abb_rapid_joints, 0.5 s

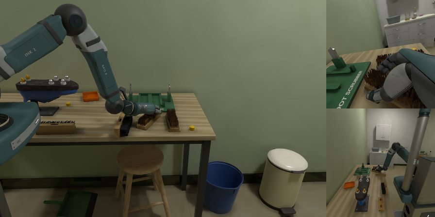R joints -34 51 112 -49 66, 564 389 46, 21 80 -56, 98 -22 5, 57, tips 15 11 125, 21 83 125, 4 83 125. Torso joints 588. Base. Camera 510 -660 522, 10 91 -40, 99 -10 2
MoveAbsJ [-34.3,51.3,112.4,-49.2,65.6], vmax, fine, tool0;
g_MoveTo 56.6;
Set_thumb [15.1,11.1,124.7];
Set_index [21.1,82.8,125.1];
Set_middle [4.1,82.5,125.3];
Set_torso [587.6];
Set_base [0.0,0.0,0.0];

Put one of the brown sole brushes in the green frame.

MoveAbsJ [-36.3,49.2,115.6,-49.6,65.4], vmax, fine, tool0;
g_MoveTo 56.1;
Set_thumb [15.1,11.2,124.7];
Set_index [21.4,82.1,126.0];
Set_middle [4.1,82.3,125.3];
Set_base [-0.1,0.0,0.0];
